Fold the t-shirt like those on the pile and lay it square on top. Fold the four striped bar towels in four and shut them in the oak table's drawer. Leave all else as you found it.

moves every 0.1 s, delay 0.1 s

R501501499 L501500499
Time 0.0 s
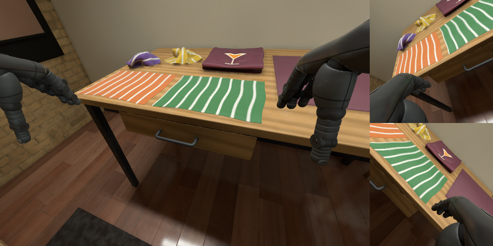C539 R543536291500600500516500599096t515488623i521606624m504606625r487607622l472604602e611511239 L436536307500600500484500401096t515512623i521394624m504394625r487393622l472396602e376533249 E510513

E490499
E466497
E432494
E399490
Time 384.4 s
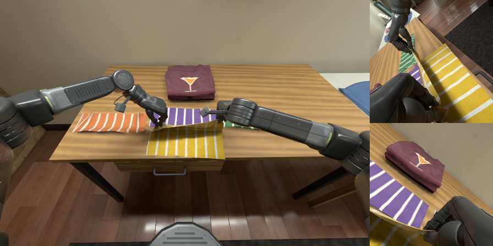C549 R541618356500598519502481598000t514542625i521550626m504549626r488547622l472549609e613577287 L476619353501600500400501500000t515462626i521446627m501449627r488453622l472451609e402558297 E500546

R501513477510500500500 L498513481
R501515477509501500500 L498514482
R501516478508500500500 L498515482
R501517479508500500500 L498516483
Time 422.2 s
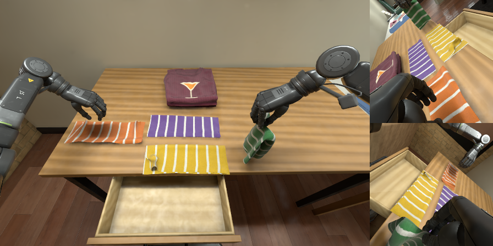C549 R566591326503600500400503500000t516537625i522550626m503552626r488547622l472549609e633556264 L411611354500600499400500500030t515476625i521431625m504430625r488430622l472428609e392575280 E500546

R480502470
R479503470e499498502
R478504471
R478504471
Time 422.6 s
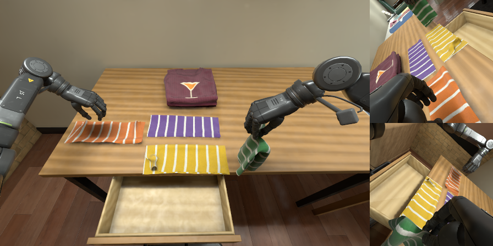C549 R557591315503600501400503500000t516537625i522550626m503552626r488547622l472549609e635555261 L411611354500600499400500500030t515476625i521431625m504430625r488430622l472428609e392574280 E500546

R478505472
R478504473
R476505474
R474505475
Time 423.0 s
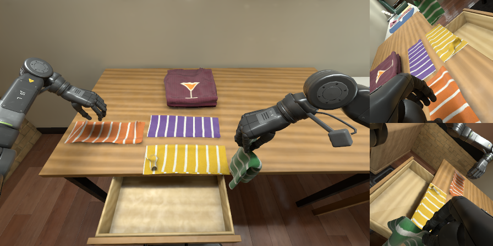C549 R548593304503600501400503500000t516537625i522550626m503552626r488547622l472549609e634556262 L411611354500600499400500500030t515476625i521431625m504430625r488430622l472428609e392575280 E500546

R471507475
R468508474
R468510475
R470511476e481505528
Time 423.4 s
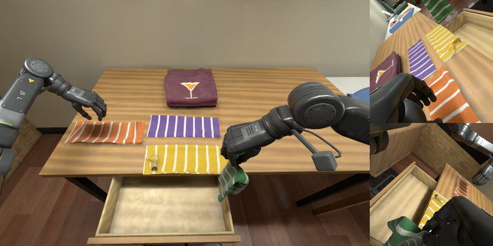C549 R536595295503600501400503500000t516537625i522550626m503552626r488547622l472549609e630558269 L411611354500600499400500500030t515476625i521431625m504430625r488430622l472428609e392575280 E500546

R477513480e485505522
R485515484
R493521487
R498527489
